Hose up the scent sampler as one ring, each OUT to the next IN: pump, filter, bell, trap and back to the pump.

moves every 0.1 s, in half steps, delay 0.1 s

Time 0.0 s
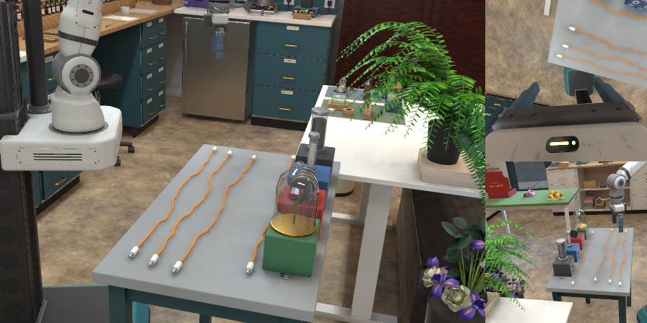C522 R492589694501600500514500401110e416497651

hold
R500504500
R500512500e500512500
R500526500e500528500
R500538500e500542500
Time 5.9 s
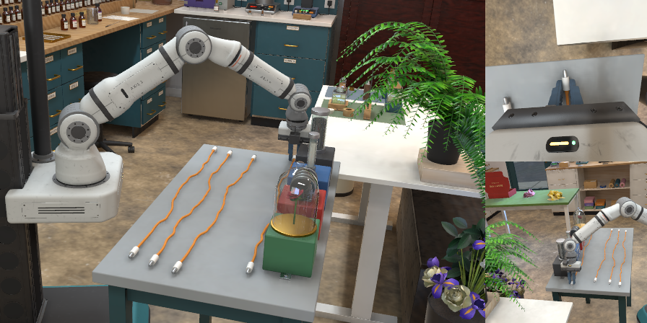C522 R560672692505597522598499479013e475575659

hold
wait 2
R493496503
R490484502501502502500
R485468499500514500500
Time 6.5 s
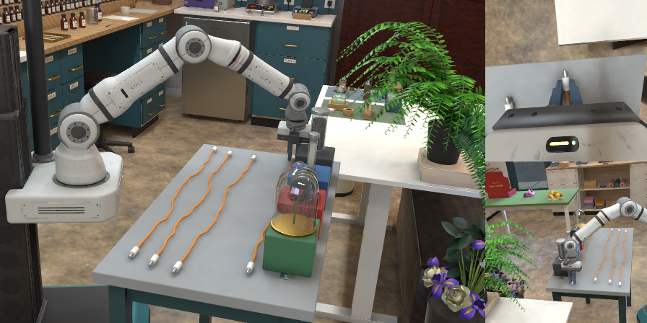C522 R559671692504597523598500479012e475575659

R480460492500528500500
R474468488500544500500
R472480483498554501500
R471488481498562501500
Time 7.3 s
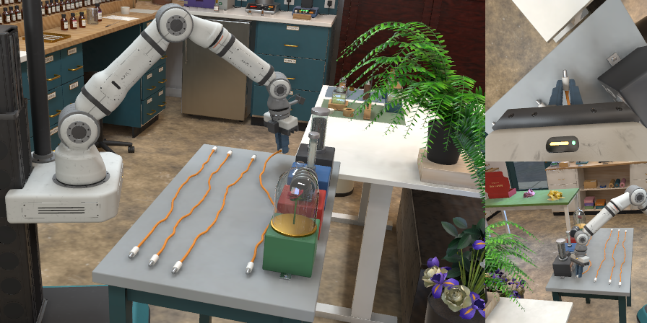C522 R549663687518597515563500423012e462561657

R477490479498564501500
R483494477499564503500
R492496473500566500500
R501500470500564500500
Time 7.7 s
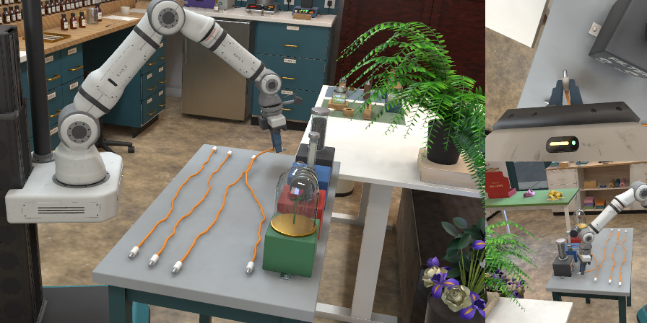C522 R545661682522597506523500403012e456556657

R510502469500562500500
R519508459500550500500
R526512450500536500500
R523512453500520500500
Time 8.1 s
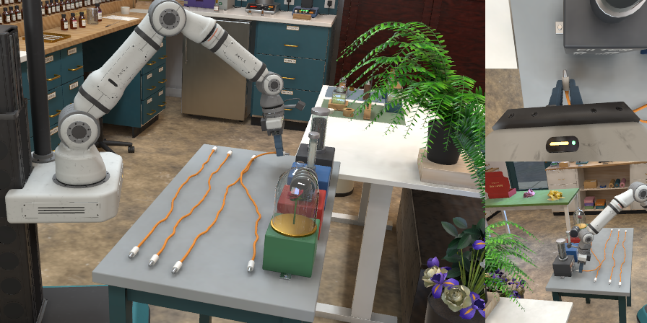C522 R548662673523597497482501402012e458557655

R516508468
R507502485
hold
hold
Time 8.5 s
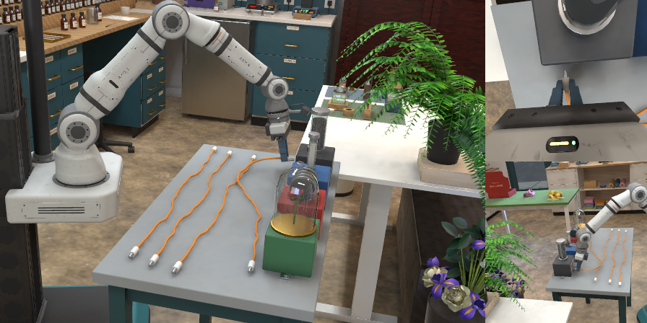C522 R551663669523597496479501402012e460558654

R500500500
hold
R504500499
R510498498
R514498497
R518498496
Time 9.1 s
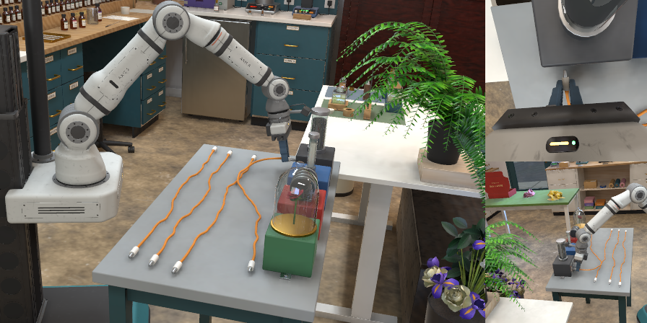C522 R552663668523597496479501402012e461559654

R519498495
R519500495
R518500497500500500500
R522500496
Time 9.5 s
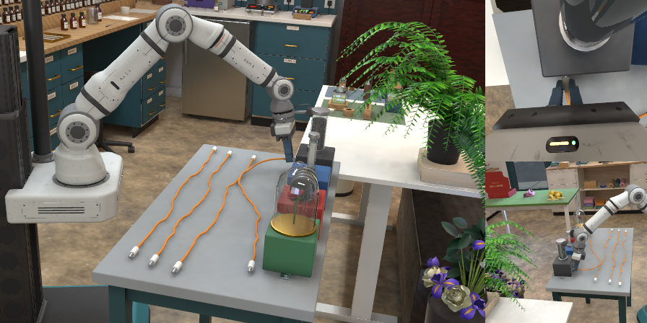C522 R555663668522598496479500402012e463561654

R522500496499496498500
R526500495501494497500
R528500496500502496500
R531500497500510494500
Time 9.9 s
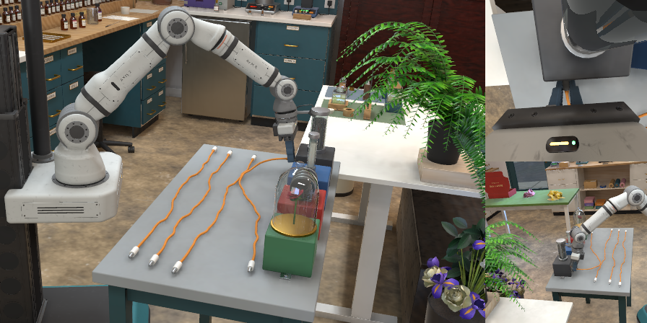C522 R556663667519598496481500402012e465563653

R532500494499504492500
R531500493499492492500
R530500493499492492500
R526500495500500494500
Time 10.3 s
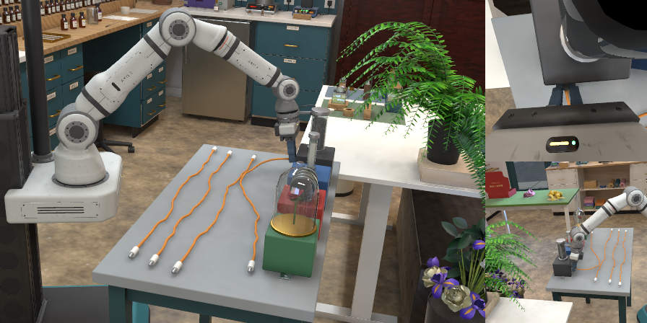C522 R557663667519598496479500402012e465563654

R518500497
R510500498
R502500499
R494500502
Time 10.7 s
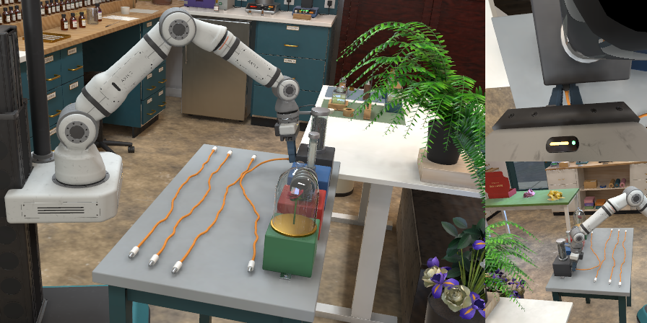C522 R557663667520598496479500402012e465563654

hold
hold
R493498503500500500514
hold
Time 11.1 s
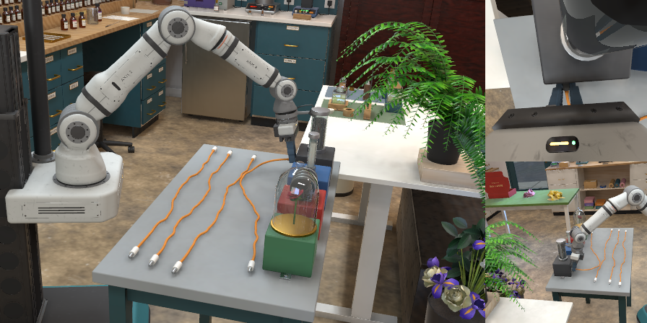C522 R557663667522597495479500402012e464561654

hold
hold
R500500500
hold
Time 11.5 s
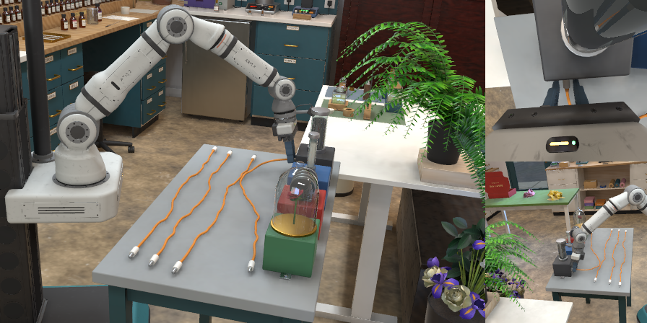C522 R556663668522597495479500402026e463561654

R500498500
R496488500
R489476498500502500500
R480460486502506499500
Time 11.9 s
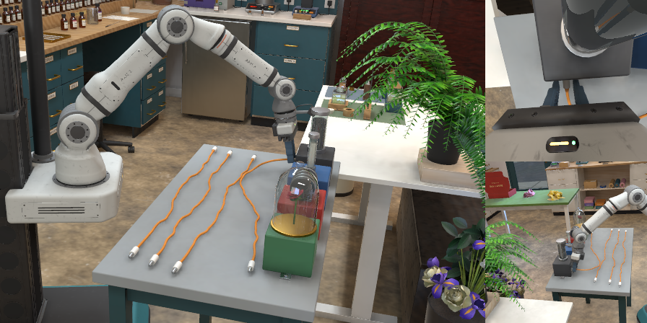C522 R556662668522597495479500402026e463561654

R472452464504512499500
R469464422506524498500
R468486386507534497500
R471500364507540497500
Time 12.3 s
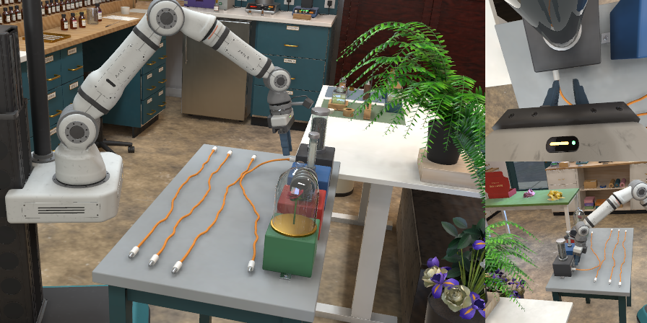C522 R551654660523597496471503404026e456555649

R469500360507542497500
R468500363507542497500
R468500363507540495500
R469500360506540493500
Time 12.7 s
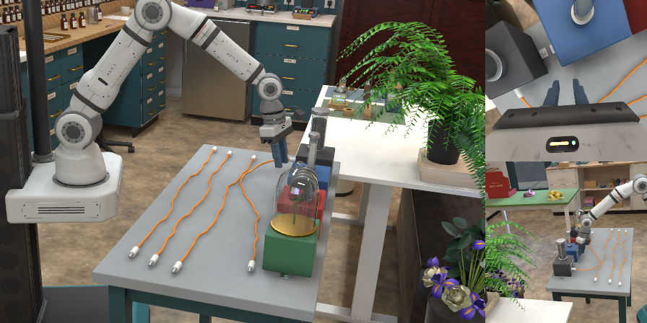C522 R544655632524597495445509417026e451550638

R469498360506542493500
R470500362506542493500
R470500362506542493500
R467500361504540492500
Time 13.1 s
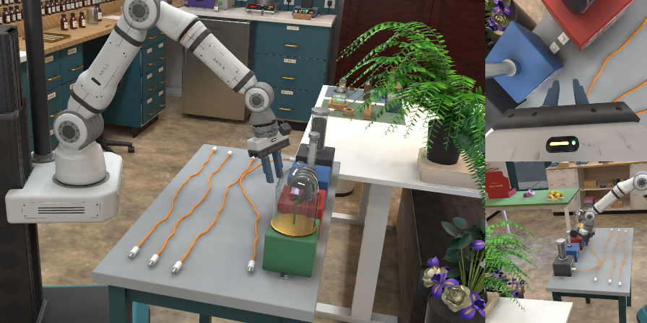C522 R538655604527596493424516437026e446549627

R469500360504540492500
R470500362504542492500
R469500360503542490500
R469500360501542491500
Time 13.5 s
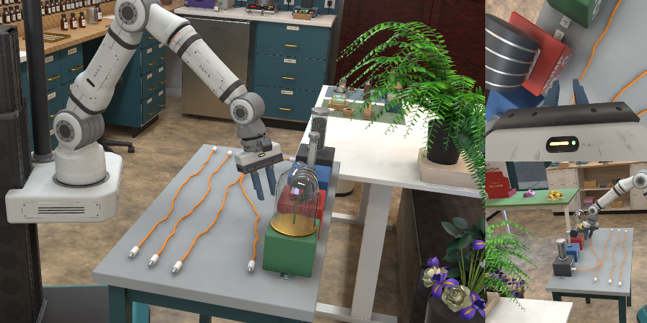C522 R532655575529595488410523462026e444549617

R469500360501542491500
R470504362501542491500
R471510366499540492500
R474520384499534492500
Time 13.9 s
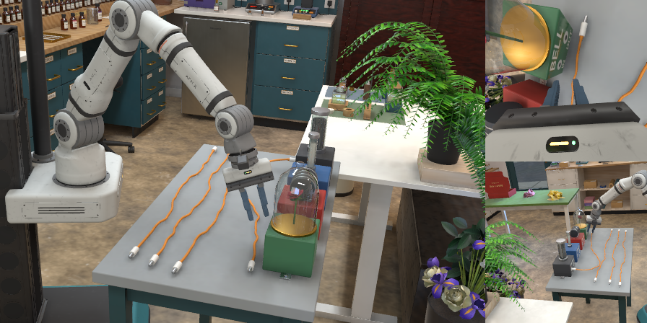C522 R525655547531593481405529490026e443553605

R480530407498528494500
R485528437499518496500
R492520462499510496500
R496508484499506498500
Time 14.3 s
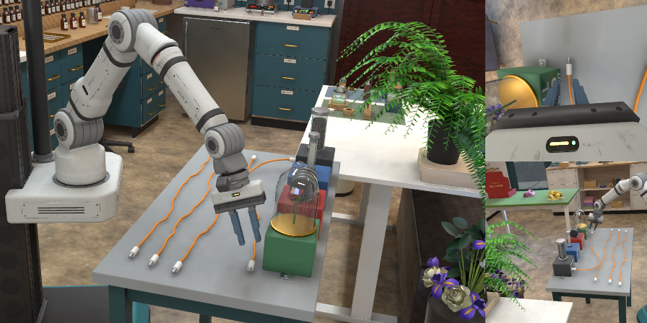C522 R520660526530592475406534510026e444559595

R499504496
R502500499498500501500
R500500500
hold
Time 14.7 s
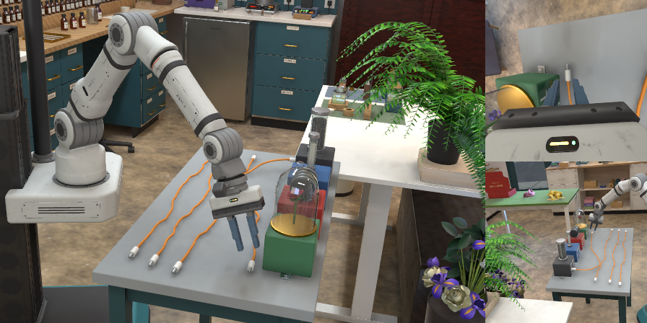C522 R520661525530592474407534511026e445559594

R501500502500500500494
R501508497501502502500
R502518493501504504500
R505530490502504506500
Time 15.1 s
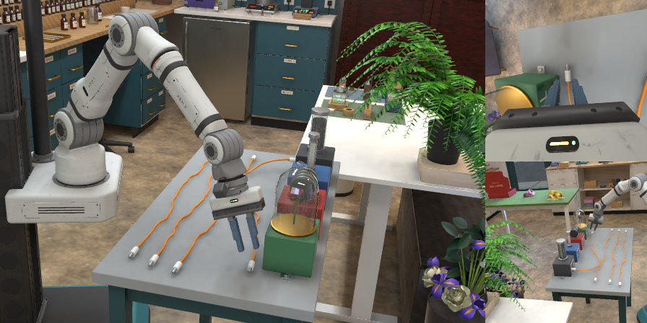C522 R520663524529592473406533513020e446560594

R507536489501504504500
R508534493
R507524495
R501512497499500503500
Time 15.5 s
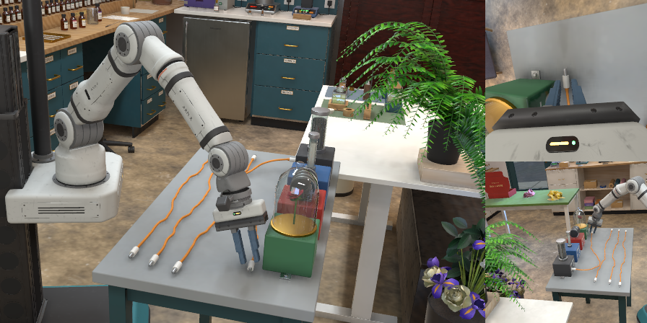C522 R522669522527593474406531514020e449564591

R496506500500500506500
R490502502501500515500
R484502502503500520500
R476506505505500524500
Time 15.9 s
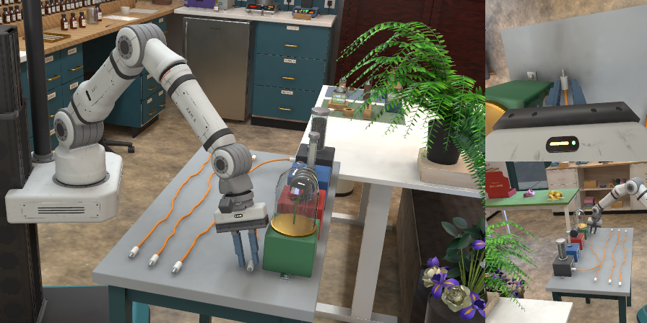C522 R520670522519595474404523515020e451566591

R470506505504500528500
R472506504504500528500
R479506501502500523500
R485506501502500516500
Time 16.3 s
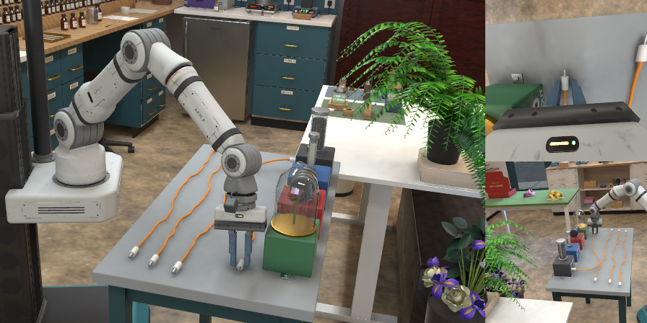C522 R515671523503597477401506515020e453568590

R490504502502500510500
hold
R496504501
hold
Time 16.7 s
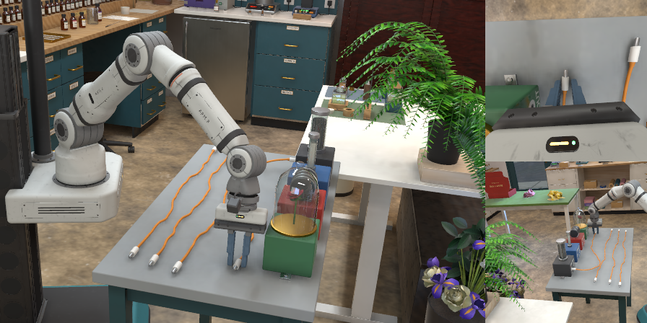C522 R514672523497597478401501515020e454569590

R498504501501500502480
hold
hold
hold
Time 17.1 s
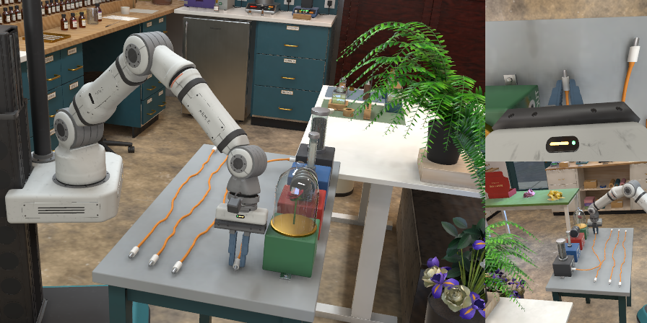C522 R514672523496597478401500515013e454570590

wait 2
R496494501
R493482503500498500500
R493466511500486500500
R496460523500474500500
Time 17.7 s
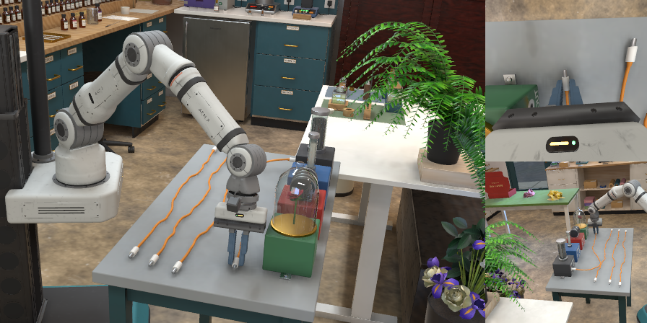C522 R513670524496597478401500515012e454569590

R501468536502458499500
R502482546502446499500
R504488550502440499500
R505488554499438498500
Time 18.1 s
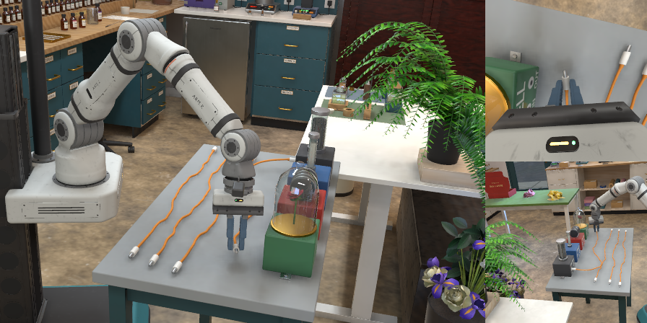C522 R513664531504598478402500482014e448560597

R505488554499438498500
R505488554500436500500
R507490553503436501500
R510492556502438499500
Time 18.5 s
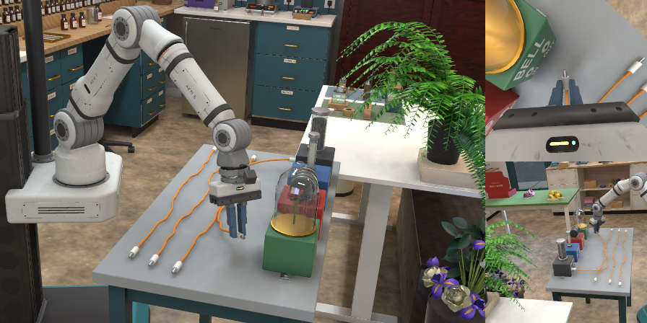C522 R514662541512597481415500447012e445556601

R515494565502438499500
R522496571500436500500
R532500575500436500500
R537504578500440500500
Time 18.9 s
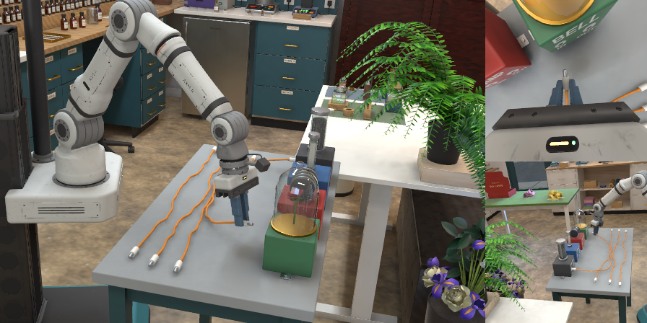C522 R518661556520597489452500412012e443552607

R544508573502456499500
R547510564502472499500
R540512545500486500500
R527508526
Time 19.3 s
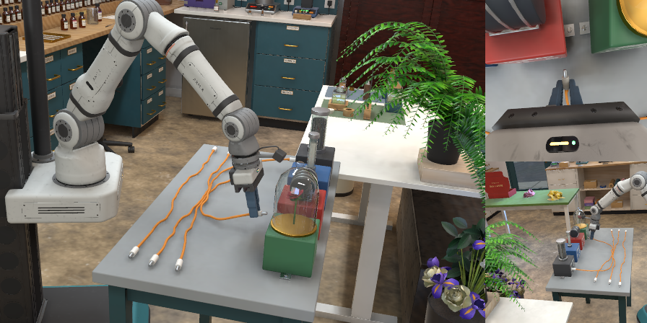C522 R527662570522597495478500402012e448554611

R512502510
hold
hold
hold
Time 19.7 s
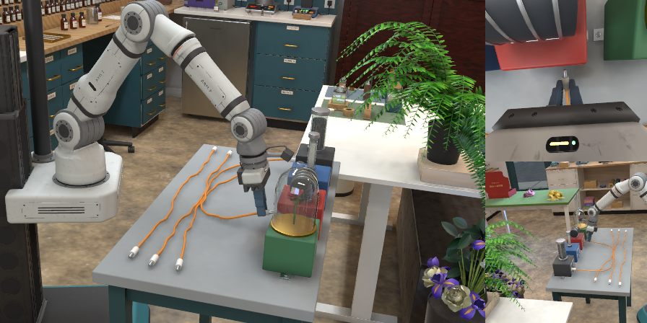C522 R529663572522597495479500402012e449554611

R497500499503500507500
R499500496504500518500
R502502495505500524500
R506502493505500524500
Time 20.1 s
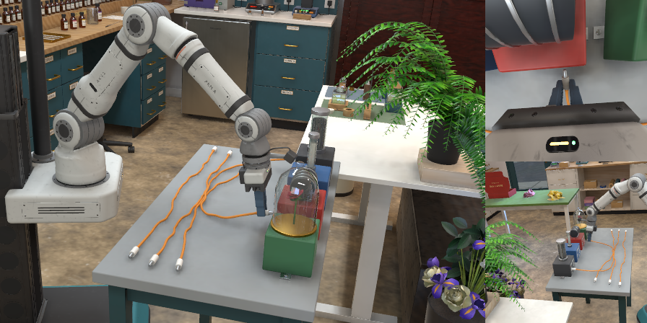C522 R529663571514599497479500402012e451555611

R511500494
R513498495502500506500
R516498498
R516498498
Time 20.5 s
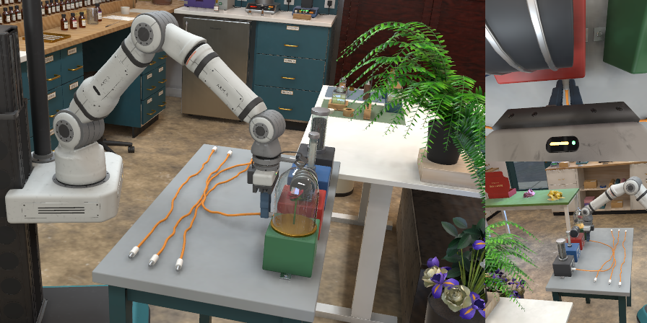C522 R531663570506600499479500402012e456560609

R512500498
hold
hold
hold
R514500497
